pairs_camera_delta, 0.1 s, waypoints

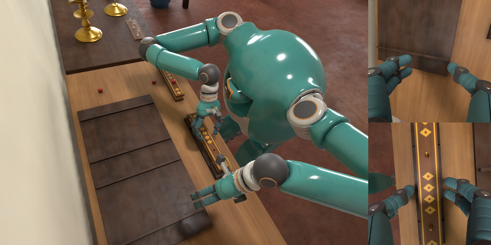R 90 42 882, 3 85 53, -91 24 -33, 49, tips 0 -34 145, 12 32 147, -12 32 147. L 65 211 660, -50 47 73, 78 -12 62, 58, tips 0 38 145, 12 -37 146, -12 -37 146. Base. Camera 793, 11 -59 -80

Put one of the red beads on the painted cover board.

R: position x=-29 y=-24 z=-2 rotation rx=+1.1 ry=+3.9 rz=+4.8 grip=+1 thumb thumb_x=+0 thumb_y=+0 thumb_z=+0 index index_x=+0 index_y=+1 index_z=+0 middle middle_x=+0 middle_y=+1 middle_z=+0 | L: grip=+1 thumb thumb_x=+0 thumb_y=+0 thumb_z=+0 index index_x=+0 index_y=+0 index_z=+0 middle middle_x=+0 middle_y=+0 middle_z=+0 | base forward=+0 left=+0 turn_left=+0.0
